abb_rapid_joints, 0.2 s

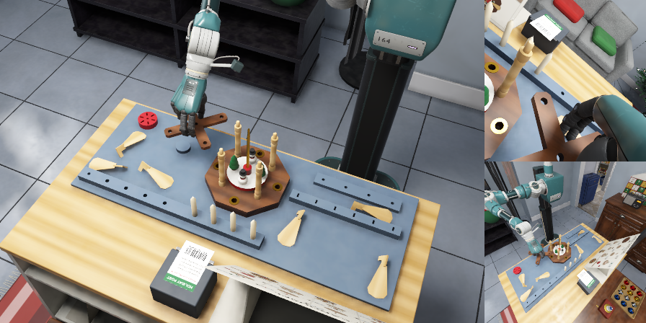R joints 52 95 -65 112 73 -43 24, 465 -420 946, -1 -1 -100, 100 2 -1, 47, tips 15 14 125, 23 76 125, 7 75 126, -10 41 58, -21 41 52. Torso joints 700. Base. Camera 1282 65 1948, -58 -25 -78, -40 92 1
MoveAbsJ [52.3,94.8,-64.5,111.6,72.8,-43.4,24.3], vmax, fine, tool0;
g_MoveTo 46.9;
Set_thumb [15.4,13.7,124.5];
Set_index [23.2,76.2,125.4];
Set_middle [7.3,75.0,125.6];
Set_ring [-9.9,41.2,57.9];
Set_little [-21.5,40.7,52.4];
Set_torso [700.2];
Set_base [0.0,0.0,0.0];

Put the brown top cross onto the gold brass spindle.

MoveAbsJ [55.7,93.1,-59.0,115.5,73.5,-53.2,27.5], vmax, fine, tool0;
g_MoveTo 31.9;
Set_thumb [16.8,34.4,121.4];
Set_index [23.2,65.5,123.2];
Set_middle [6.2,64.8,123.1];
Set_ring [-9.9,42.1,56.1];
Set_little [-21.5,41.7,50.5];
Set_base [-0.1,0.1,0.0];
